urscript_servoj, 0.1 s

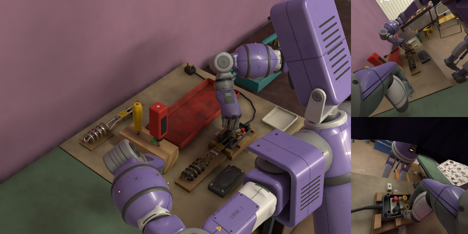R joints 112 27 -85 87 120 -94 -94, 434 -44 905, -1 1 -100, -90 43 2, 6, tips 16 32 124, 16 62 125, 7 45 63, -10 42 56. L joints 109 106 -73 119 127 -73 -59, 329 360 982, 0 0 -100, -36 93 0, 0, tips 21 -44 80, 17 -46 124, 6 -44 75, -10 -40 66. Torso joints 374. Base. Camera -335 856 1926, 58 -50 -64, -64 -77 2
servoj([1.9548, 0.4751, -1.4755, 1.5118, 2.0998, -1.6446, -1.6431]) # right
rq_move(238) # right
set_thumb([0.016, 0.032, 0.124]) # right
set_index([0.016, 0.062, 0.125]) # right
set_middle([0.007, 0.045, 0.063]) # right
set_ring([-0.010, 0.042, 0.056]) # right
servoj([1.9052, 1.8512, -1.2789, 2.0756, 2.2083, -1.2756, -1.0290]) # left
rq_move(255) # left
set_thumb([0.021, -0.044, 0.080]) # left
set_index([0.017, -0.046, 0.124]) # left
set_middle([0.006, -0.044, 0.075]) # left
set_ring([-0.010, -0.040, 0.066]) # left
set_torso([0.374])
set_base([0.000, 0.000, 0.0000])

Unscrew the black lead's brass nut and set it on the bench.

servoj([1.9338, 0.5679, -1.4540, 1.6070, 2.0797, -1.5039, -1.4330]) # right
rq_move(239) # right
servoj([1.9055, 1.8514, -1.2785, 2.0769, 2.2075, -1.2749, -1.0282]) # left
set_index([0.017, -0.047, 0.125]) # left
set_ring([-0.010, -0.040, 0.067]) # left
set_base([0.000, 0.000, -0.0001])
